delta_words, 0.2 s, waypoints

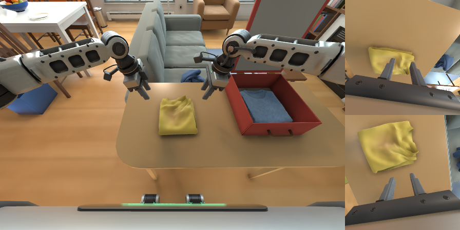R 137 373 385, -21 97 8, 1 -8 100, 40. L -109 373 385, 26 96 9, 0 -9 100, 41. Base. Head 0 54. Camera 514, 0 81 58, 100 0 0

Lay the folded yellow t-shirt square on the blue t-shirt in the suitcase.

R left 10 down 10 near 20 open 3 L right 20 down 10 near 20 tipaway 0 open 1 B499500500
